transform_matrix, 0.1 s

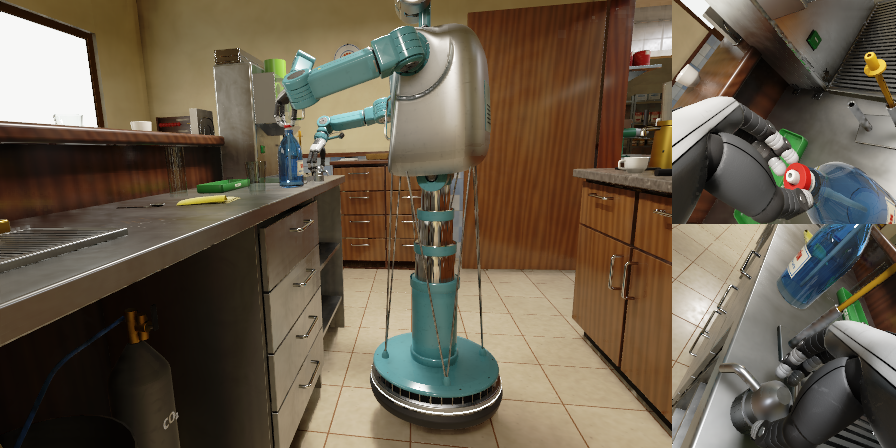R 565 -210 955, -1 0 -100, 6 100 0, 50, tips 16 16 124, 21 79 125, 4 82 125. L 537 71 1139, 0 0 -100, -98 18 0, 27, tips 15 -23 125, 22 -65 126, 4 -64 126. Base. Camera -274 1358 1026, 43 -89 -18, -90 -43 -4
right matrix: -0.998 0.057 -0.005 0.565 0.057 0.998 0.004 -0.210 0.006 0.004 -1.000 0.955; gripper: 0.050; thumb: 0.016 0.016 0.124; index: 0.021 0.079 0.125; middle: 0.004 0.082 0.125
left matrix: -0.180 -0.984 -0.001 0.537 -0.984 0.180 0.003 0.071 -0.003 0.002 -1.000 1.139; gripper: 0.027; thumb: 0.015 -0.023 0.125; index: 0.022 -0.065 0.126; middle: 0.004 -0.064 0.126
base: 0.000 0.000 0.000

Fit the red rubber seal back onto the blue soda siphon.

right matrix: -0.998 0.057 -0.003 0.565 0.057 0.998 0.002 -0.210 0.003 0.002 -1.000 0.927; gripper: 0.049; thumb: 0.016 0.017 0.124; index: 0.021 0.076 0.125; middle: 0.004 0.079 0.125
left matrix: -0.171 -0.985 0.008 0.533 -0.985 0.171 -0.021 0.077 0.019 -0.012 -1.000 1.160; gripper: 0.041; thumb: 0.015 -0.015 0.125; index: 0.022 -0.076 0.126; middle: 0.004 -0.075 0.126
